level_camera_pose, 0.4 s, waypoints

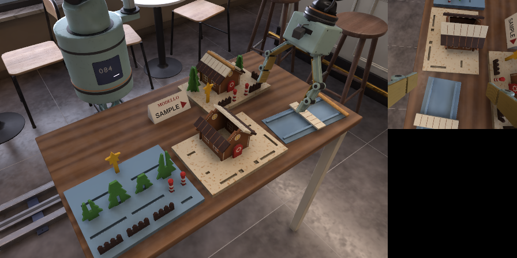R 266 584 746, -29 94 -17, -51 -1 86, 164. Base. Camera 723, -1 70 71, 100 1 0
R566646436471594483449499586164 B500500500

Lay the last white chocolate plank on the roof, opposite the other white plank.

R599668447500600500453500588164
